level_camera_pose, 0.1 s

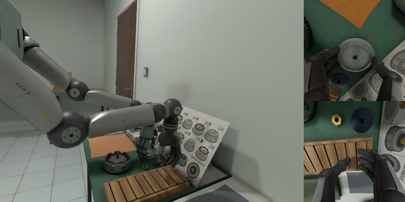R 87 371 586, -1 100 0, 88 1 47, 17, tips 0 -18 145, 23 17 147, 0 17 146, -23 17 147. L 4 432 780, 1 100 0, 53 0 85, 84, tips 0 52 145, 23 -45 147, 0 -49 147, -23 -45 147. Base. Camera 458, 1 19 98, 100 -7 0
R522593397499600500588501547017t500500500i500500500m500500500r500500500 L501608445501600500553500585084t500500500i500500500m500500500r500500500 B500500500

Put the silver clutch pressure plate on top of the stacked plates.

R522593397499600500588501547018t500499500 L501608445501600500553500585085t500501500m500499500r500499500
